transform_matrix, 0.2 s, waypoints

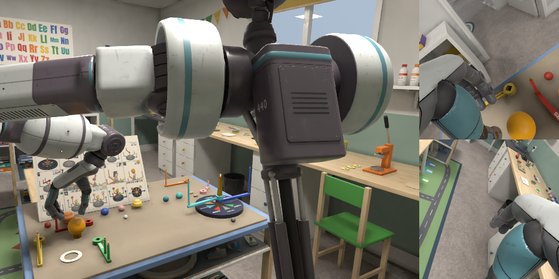R 884 -410 352, 1 0 -100, 100 0 1, 119, tips 21 -14 152, 30 130 154, 6 130 155. L 411 463 117, 0 -1 -100, 22 -97 1, 38, tips 21 -29 153, 34 -87 155, 9 -88 155. Camera -546 316 536, 94 -29 -20, -29 -96 3
right matrix: -0.002 1.000 0.007 0.884 1.000 0.002 0.002 -0.410 0.002 0.007 -1.000 0.352; gripper: 0.119; thumb: 0.021 -0.014 0.152; index: 0.030 0.130 0.154; middle: 0.006 0.130 0.155
left matrix: 0.975 0.223 -0.002 0.411 0.223 -0.975 -0.006 0.463 -0.004 0.005 -1.000 0.117; gripper: 0.038; thumb: 0.021 -0.029 0.153; index: 0.034 -0.087 0.155; middle: 0.009 -0.088 0.155

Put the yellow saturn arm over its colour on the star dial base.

right matrix: -0.002 1.000 0.006 0.884 1.000 0.002 0.001 -0.410 0.001 0.006 -1.000 0.352
left matrix: 0.924 0.381 -0.005 0.414 0.381 -0.924 0.001 0.524 -0.005 -0.003 -1.000 0.100; index: 0.034 -0.086 0.155
